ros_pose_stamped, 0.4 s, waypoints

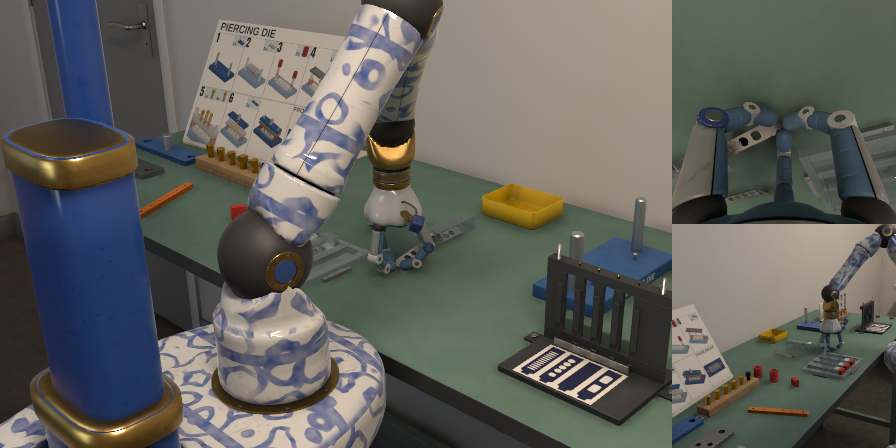R 434 158 -1, 0 0 -100, -62 78 0, 10, tips 0 -17 132, 6 4 132, -14 8 132. Base. Camera -522 -789 663, 61 69 -40, 74 -67 -4
pose: {position: {x: 0.4342, y: 0.1584, z: -0.0009}, orientation: {x: 0.330, y: -0.944, z: 0.002, w: 0.001}}
gripper: {position: 0.0102}
thumb: {thumb_x: 0.0000, thumb_y: -0.0168, thumb_z: 0.1323}
index: {index_x: 0.0057, index_y: 0.0036, index_z: 0.1324}
middle: {middle_x: -0.0137, middle_y: 0.0079, middle_z: 0.1321}
base: {forward: 0.0000, left: 0.0000, turn_left: 0.000}

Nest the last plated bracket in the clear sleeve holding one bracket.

pose: {position: {x: 0.4343, y: 0.1585, z: -0.0022}, orientation: {x: 0.330, y: -0.944, z: 0.002, w: 0.001}}
gripper: {position: 0.0003}
thumb: {thumb_x: 0.0000, thumb_y: -0.0119, thumb_z: 0.1303}
index: {index_x: 0.0021, index_y: 0.0013, index_z: 0.1294}
middle: {middle_x: -0.0087, middle_y: 0.0049, middle_z: 0.1292}
base: {forward: 0.0004, left: 0.0000, turn_left: 0.000}
